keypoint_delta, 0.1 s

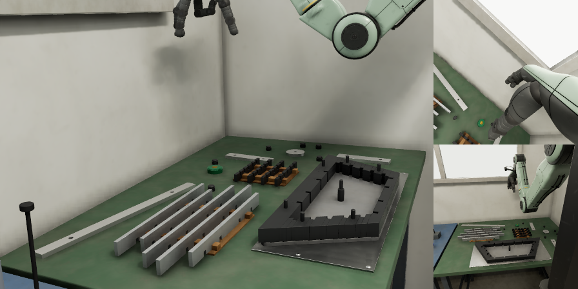R -27 32 1248, 0 100 0, -95 0 31, 115, tips 19 -13 147, 30 125 149, 8 126 150, -14 49 81. Base. Camera 417, -1 25 97, 100 4 0

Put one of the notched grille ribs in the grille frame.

R501502500t500500500i500500500m499500500r500500500
